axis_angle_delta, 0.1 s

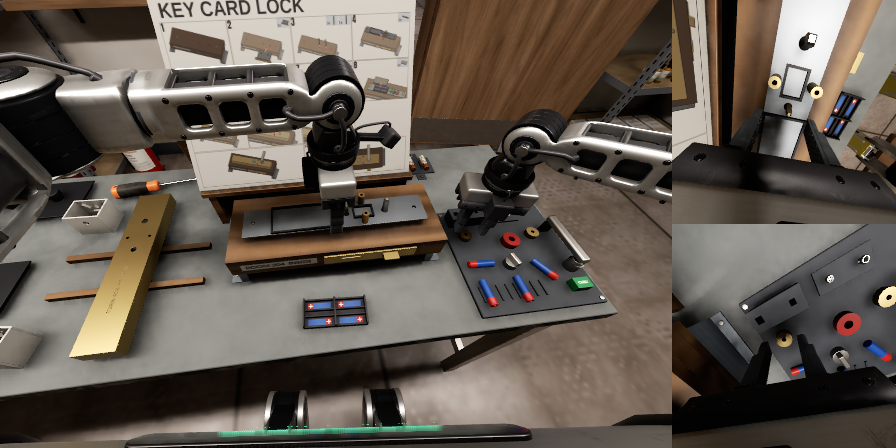R 425 -281 40, 0 1 -100, -17 -99 -1, 38. L 411 -5 112, 0 0 -100, -99 -10 0, 57. Base. Head -1 53. Camera 114 -2 468, 60 -1 -80, -2 -100 0

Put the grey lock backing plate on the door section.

right position: 0.0 0.0 0.0
left position: 0.0 0.0 -0.8; rotation: 0.00 1.00 0.00 0.3; gripper: 4.7
base: 0.0 0.0 0.0
